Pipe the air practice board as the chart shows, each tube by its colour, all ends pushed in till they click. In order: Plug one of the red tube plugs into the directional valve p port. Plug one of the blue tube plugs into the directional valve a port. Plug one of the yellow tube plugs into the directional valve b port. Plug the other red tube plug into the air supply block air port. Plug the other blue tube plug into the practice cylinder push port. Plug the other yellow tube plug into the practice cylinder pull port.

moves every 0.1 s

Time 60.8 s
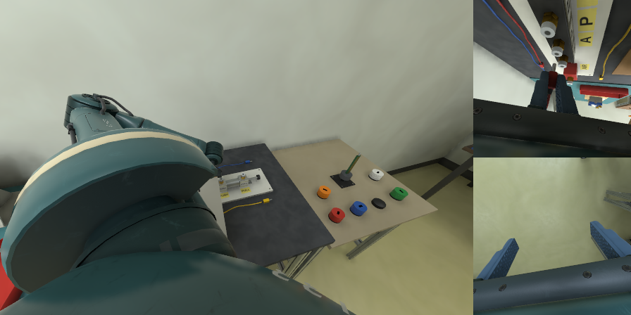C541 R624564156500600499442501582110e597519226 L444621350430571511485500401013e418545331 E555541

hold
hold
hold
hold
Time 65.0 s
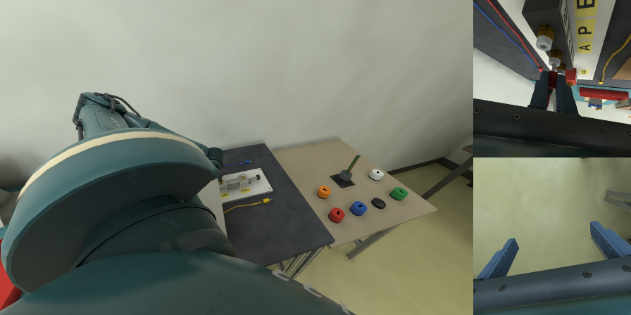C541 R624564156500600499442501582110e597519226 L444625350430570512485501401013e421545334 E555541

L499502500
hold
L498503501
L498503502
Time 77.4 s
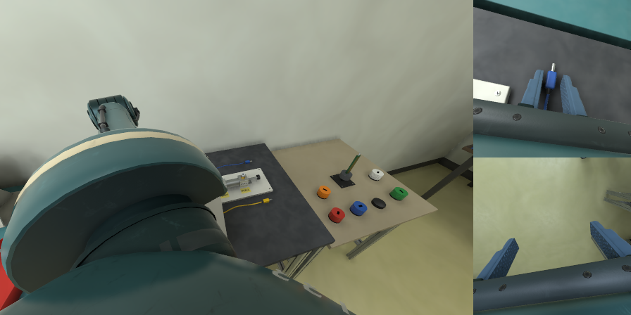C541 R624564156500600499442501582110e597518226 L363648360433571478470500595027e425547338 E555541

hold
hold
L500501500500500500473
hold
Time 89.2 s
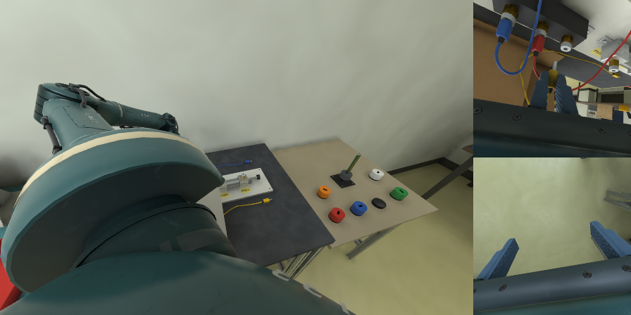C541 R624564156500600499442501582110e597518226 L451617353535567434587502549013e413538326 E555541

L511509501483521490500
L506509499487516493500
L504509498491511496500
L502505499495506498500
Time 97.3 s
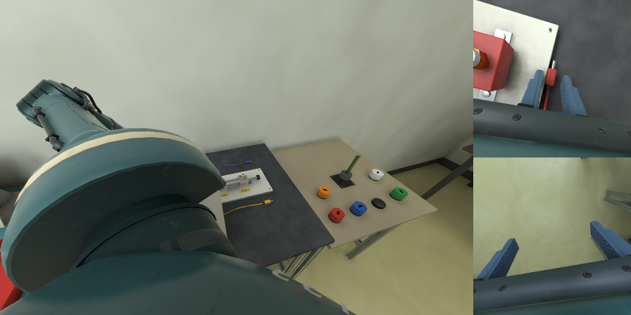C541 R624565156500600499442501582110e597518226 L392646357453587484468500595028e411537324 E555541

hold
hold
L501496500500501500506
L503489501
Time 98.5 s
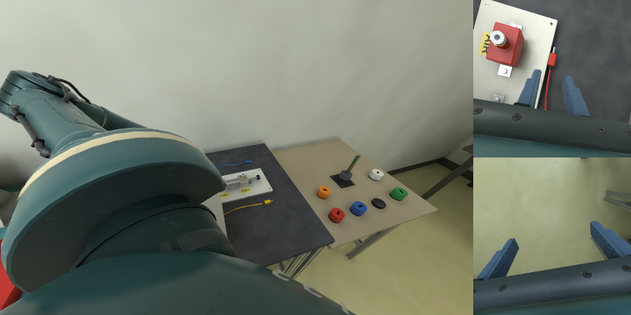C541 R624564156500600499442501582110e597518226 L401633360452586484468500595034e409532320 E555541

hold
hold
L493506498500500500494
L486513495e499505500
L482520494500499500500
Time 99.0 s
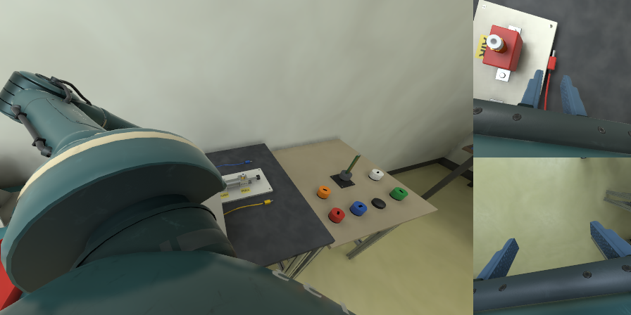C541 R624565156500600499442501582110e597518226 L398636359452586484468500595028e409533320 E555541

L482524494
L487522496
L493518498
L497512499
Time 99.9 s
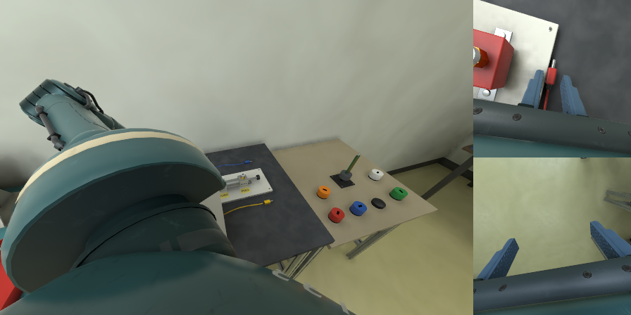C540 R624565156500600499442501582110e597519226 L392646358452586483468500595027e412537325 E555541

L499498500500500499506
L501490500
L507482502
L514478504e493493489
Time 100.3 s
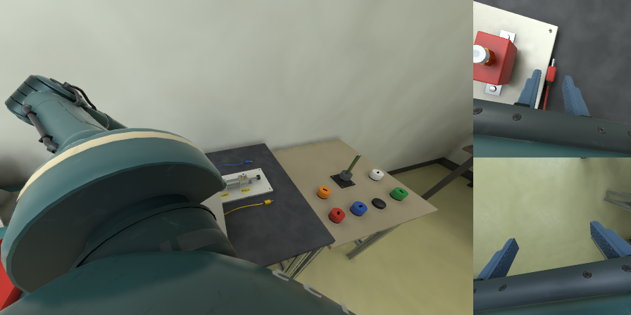C541 R624564156500600499442501582110e597518226 L394641358453587483468501595033e411534322 E555541

L516480505
L515485506
L511489505500500501500
L509492503
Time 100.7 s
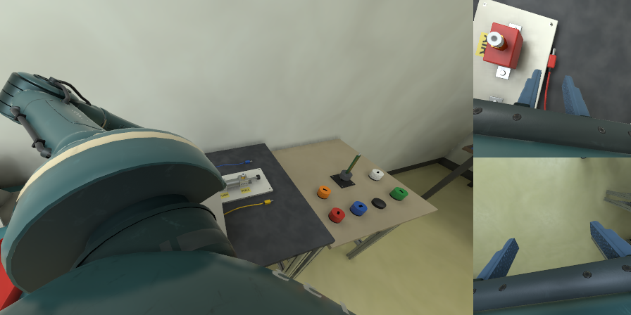C541 R624564156500600499442501582110e597518226 L400635360453587484468500595033e409532320 E555541

L505496501
hold
hold
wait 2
L491505498
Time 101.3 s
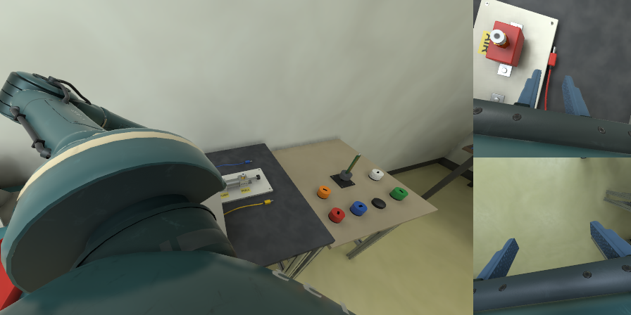C541 R624564156500600499442501582110e597518226 L401634360453586484467500595033e409532320 E555541

L482512497
L478518496
L479522496
L485520497
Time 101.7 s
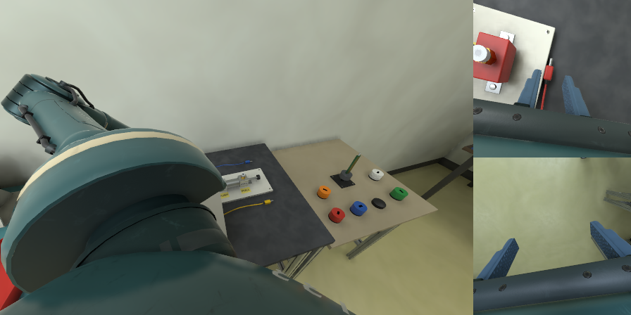C541 R624564156500600499442501582110e597518226 L392641358453586483467500595033e411534322 E555541

L492516498
L497510499e501506502
L499506500
L500503500
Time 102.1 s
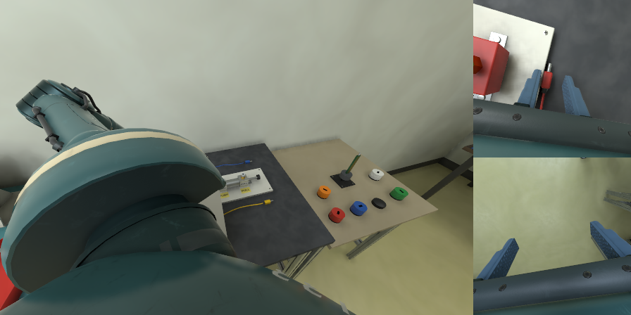C541 R624564156500600499442501582110e597518226 L390645358453586484468500595033e411537324 E555541

hold
hold
L499502501
L499501503
L498501506
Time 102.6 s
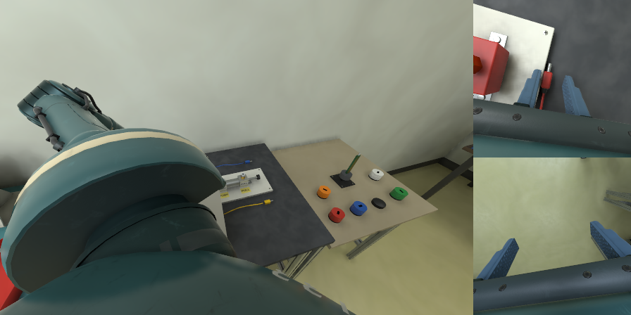C541 R624564156500600499442501582110e597518226 L390645358453586483467501595033e412537324 E555541

L497501508
L497501509
L497501509
L497501509
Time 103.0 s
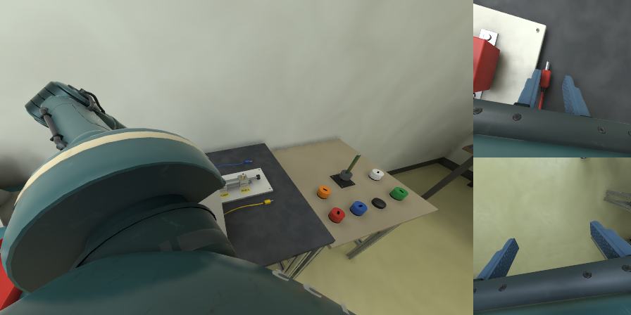C541 R624564156500600499442501582110e597518226 L389646362453587483468500595033e413538326 E555541

L497502507
L498502505
hold
L500500501
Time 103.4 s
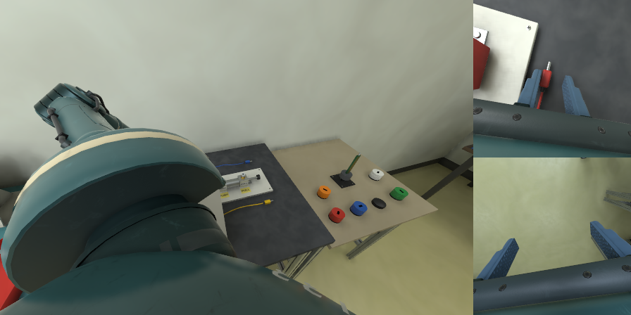C541 R624564156500600499442501582110e597518226 L388646364453586484468500595033e414539327 E555541

hold
hold
hold
L501503498500500500493
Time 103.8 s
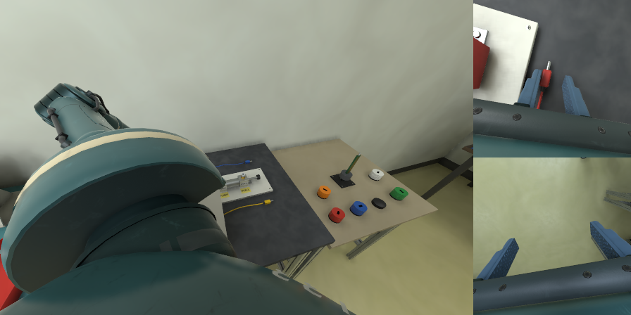C541 R624564156500600499442501582110e597518226 L388646364453587484468500595033e414539327 E555541

L502505496
L502505496
L502504497500500500474
hold
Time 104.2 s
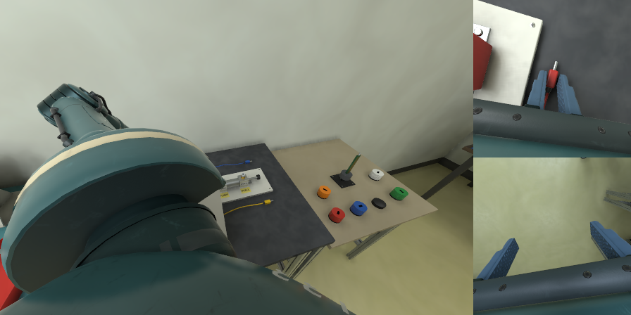C541 R624564156500600499442501582110e597518226 L389648362453587484468500595018e415539328 E555541

hold
hold
L500498500
L500489499500502499500
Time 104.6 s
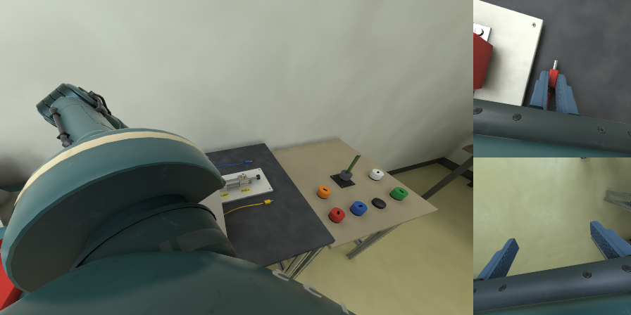C541 R624564156500600499442501582110e597518226 L389647362453587484468500595013e414539327 E555541

L500479498501506496500
L501473496502515489500e475479463
L502472494502525483500e471477449
L503472492501531479500
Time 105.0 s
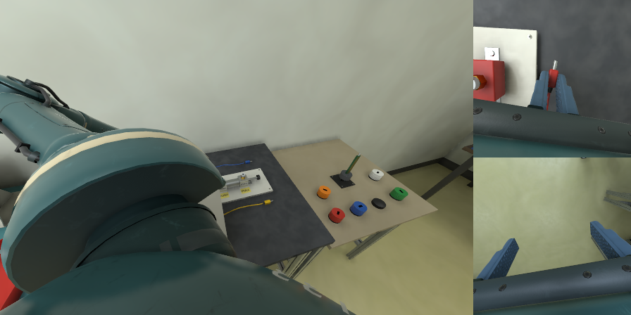C541 R624564156500600499442501582110e597518226 L390636360467594497495501600013e405531313 E555541

L504474490500533478500
L505477489497533478500
L505479488494533479500e488508464
L506481486491534480500e491515476
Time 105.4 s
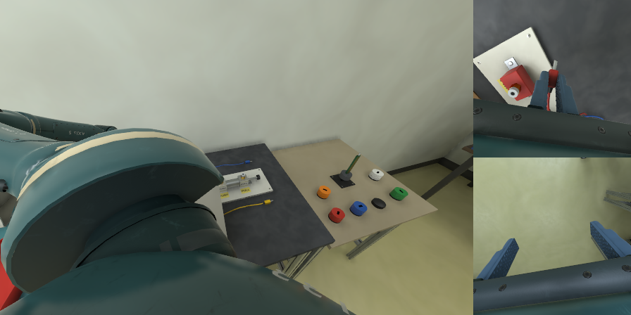C541 R624564156500600499442501582110e597518226 L391626355498600501543500590013e398529293 E555541

L506484485489534481500e495516490
L506486485486534483500e500511506
L506488484484533485500e503508518
L507490484483532487500e505506523
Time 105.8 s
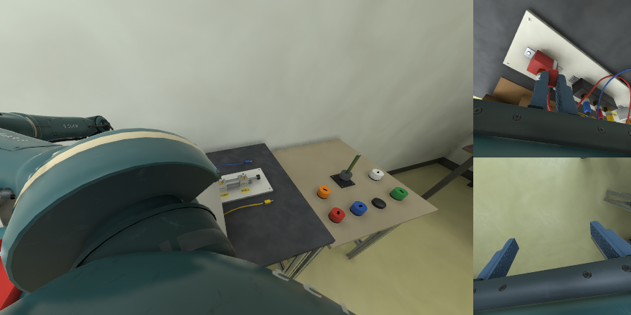C541 R624564156500600499442501582110e597518226 L394620348517596476581501558013e397534294 E555541

L506492485482532489500e508504527
L505494485481532492500e510503531
L505496486480531494500e512503531
L505498487480531496500e514502533
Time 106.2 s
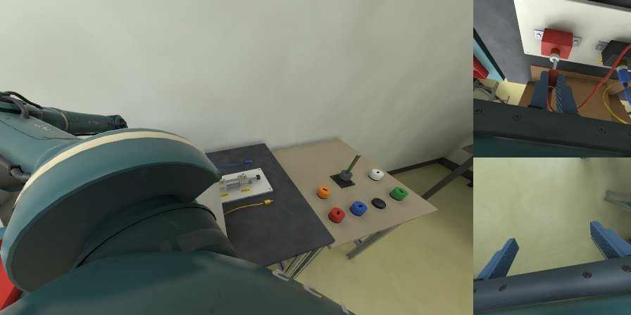C541 R624564156500600499442501582110e597518226 L397618342508582443599500514013e401536306 E555541

L504500489480531499500e515503531
L503501490480530501500e516503529
L503502492481529503500
L502503495484526504500e519499527
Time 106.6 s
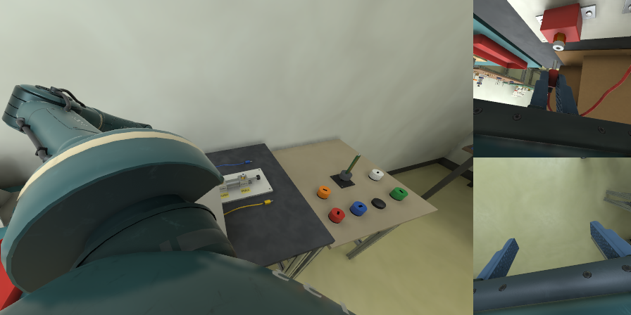C541 R624565156500600499442501582110e597518226 L398619338476562425595500469013e408537319 E555541

L502504497487522505500e518499523
L501505497490517504500
L501505499493512503500
L500503500497506502500
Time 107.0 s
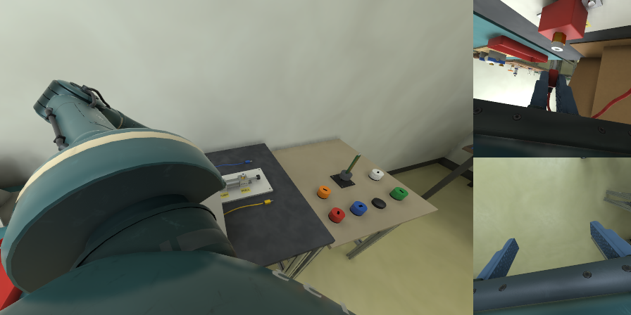C541 R624564156500600499442501582110e597518226 L399620337456550426586499449013e414538327 E555541

hold
hold
L499503498
L498507497500500500500
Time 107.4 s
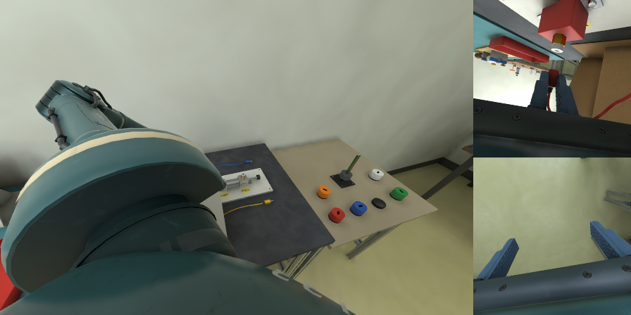C541 R624564156500600499442501582110e597518226 L399621337455550426586500448013e415538328 E555541

L498507498
L499505500
L500504500
L500503500
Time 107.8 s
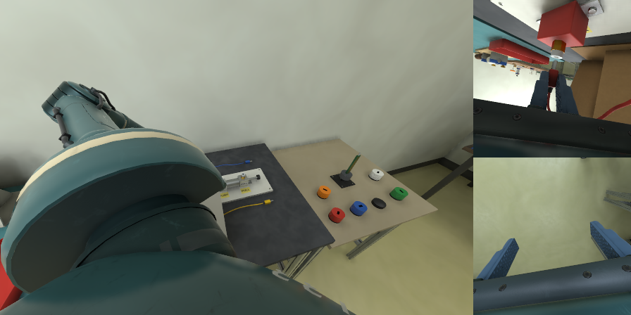C541 R624564156500600499442501582110e597518226 L398623336455550426585500448013e416539329 E555541

hold
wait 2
L500501500
L501502500
L501502500
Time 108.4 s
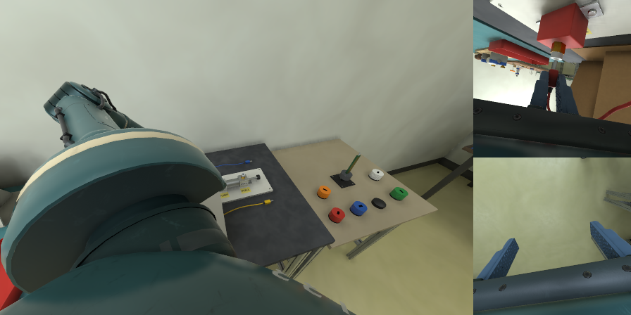C541 R624564156500600499442501582110e597518226 L398624336455550426586500448013e416539330 E555541

L500502500
L500503500
L500504500
L500505500
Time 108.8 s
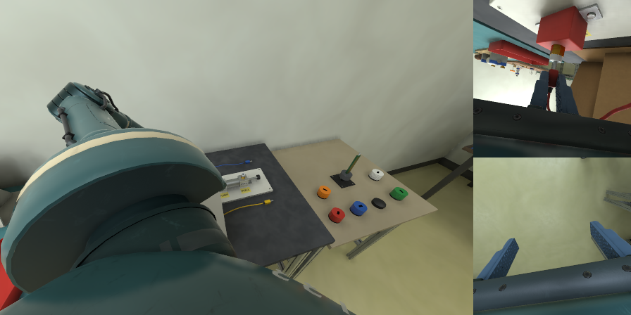C541 R624564156500600499442501582110e597518226 L398625337455550426586500448013e417540330 E555541

L500505500
L500503500
hold
L500502500
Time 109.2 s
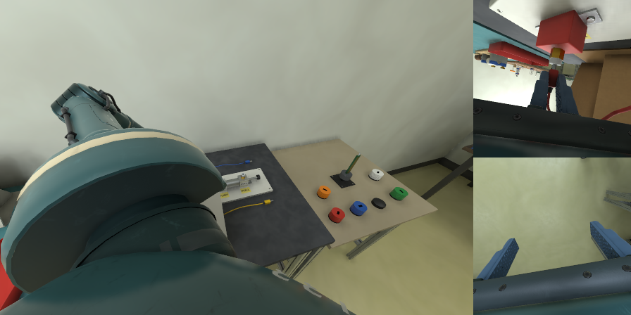C541 R624564156500600499442501582110e597518226 L398626337455550426586500448013e418540331 E555541

hold
hold
L500503500
L500505500
L500506500501500499500
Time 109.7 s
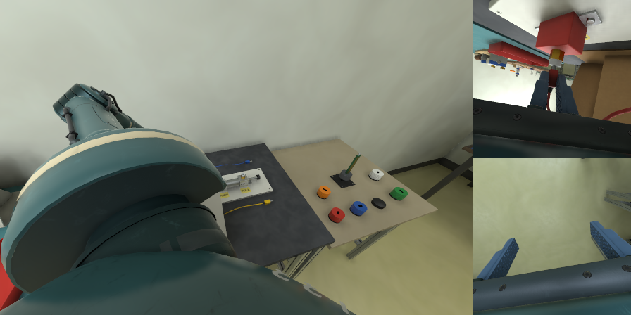C541 R624564156500600499442501582110e597518226 L398627337455550426586500448013e418541332 E555541

L500507500
L500508500
L500509500
L500508500502500499500
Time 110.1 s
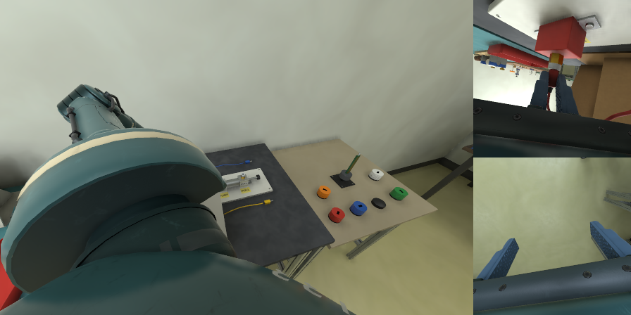C541 R624564156500600499442501582110e597518226 L398628337455550426586500448013e419541333 E555541

L500507500
hold
hold
L500504500500500499500
L500502500500500499521
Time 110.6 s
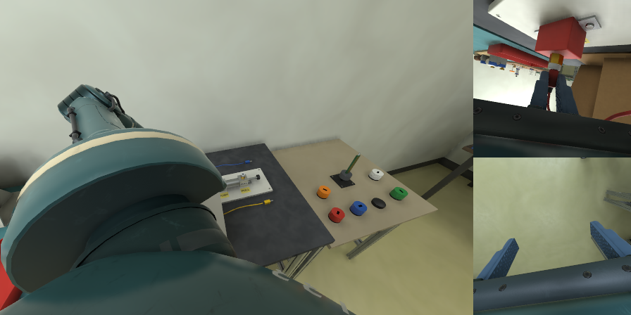C540 R624565156500600499442501582110e597518226 L398628337455550426586500448013e419541333 E555541

L500501499
L499499499500500500500
hold
L501498501
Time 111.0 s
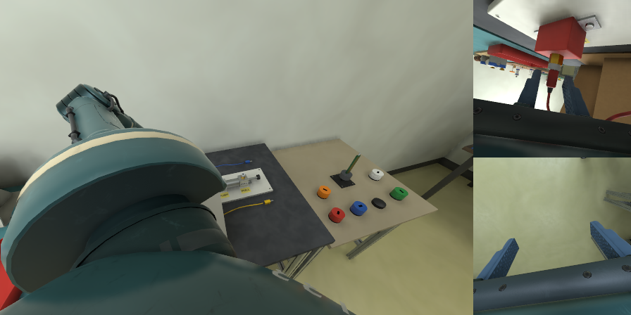C541 R624564156500600499442501582110e597518226 L398628336455550426586500448034e419541332 E555541

L507489508
L515478517501500497500
L528472525504500487500
L538471530507500476500e485494484
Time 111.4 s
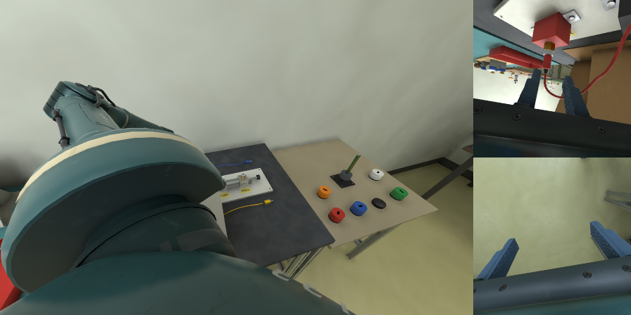C541 R624564156500600499442501582110e597518226 L407619345462558428585491448034e416539329 E555541

L545474534509500473500e490495488
L548479534510500474500e497497496
L550483534510502476500e501503502
L551486534510502477500
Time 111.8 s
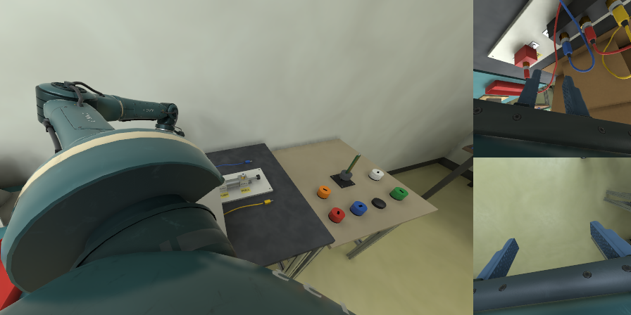C541 R624564156500600499442501582110e597518226 L428610359487579439576469443034e413538326 E555541

L552490533511502479500
L554493533512503480500
L553495532512503480500
L554497533513503480500
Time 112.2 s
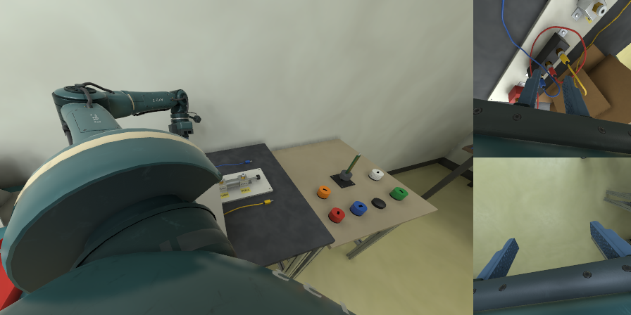C541 R624564156500600499442501582110e597518226 L450606374510588454562458434034e417540330 E555541

L554501532514503481500
L554504532515504482500
L554507531516504483500
L554511530517504483500
